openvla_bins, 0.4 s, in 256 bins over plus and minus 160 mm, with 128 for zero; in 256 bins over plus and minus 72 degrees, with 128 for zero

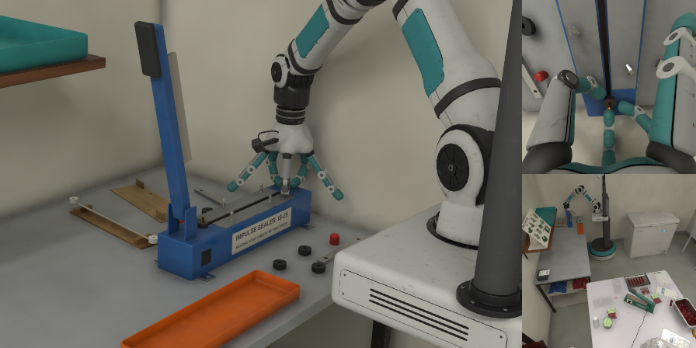R 52 34 1800, -5 94 33, 9 -33 94, 29, tips 0 -22 132, 109 -36 132, 13 18 133, -14 19 133, -108 -35 133. Base. Camera 1498, 5 -94 -33

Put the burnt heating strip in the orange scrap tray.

128 128 128 128 128 128 24 128 133 128 128 128 128 125 124 128 131 123 128 128 128 128 128 128 128
